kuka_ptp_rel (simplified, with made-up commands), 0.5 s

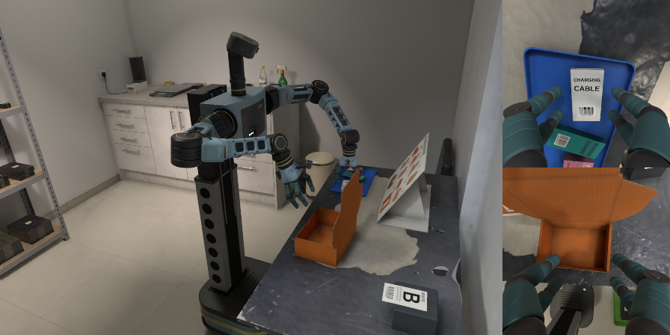R joints 118 76 -124 139 -110 62 -24, 420 -216 227, 41 14 -90, 6 -99 -12, 69, tips 18 -43 131, 19 43 131, -19 43 131, -19 -43 131. L joints 91 60 -123 100 -96 58 -128, 438 312 47, 0 0 -100, -99 -17 0, 65, tips 18 41 131, 19 -40 131, -19 -41 131, -19 41 131. Torso joints 719. Base. Camera 837 -1270 856, -46 79 -41, 87 48 -7

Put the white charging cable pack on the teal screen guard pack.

R: PTP_REL {A1 0.28, A2 0.12, A3 0.19, A4 0.04, A5 0.45, A6 0.25, A7 -0.22}
L: PTP_REL {A1 -2.89, A2 -1.17, A3 0.91, A4 -1.93, A5 -0.88, A6 -1.45, A7 0.07}
L: GRIP(65.8)
SET_torso({t1 -2.1})
